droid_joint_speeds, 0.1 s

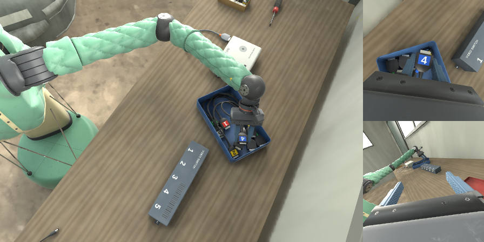R joints 51 34 -29 114 -63 58 -27, 686 -34 248, -7 100 -7, 99 6 -12, 110. L joints -43 80 59 89 -75 75 -39, 625 850 91, 53 -28 -80, -48 -88 0, 39. Torso joints 457. Camera 821 482 1014, -36 19 -92, 43 90 2

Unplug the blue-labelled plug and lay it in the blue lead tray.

[0.00, 0.00, 0.00, 0.00, 0.00, 0.00, 0.00, 0.00, -0.08, 0.03, -0.02, 0.12, -0.39, -0.06, 0.61, 1.00, 0.000]
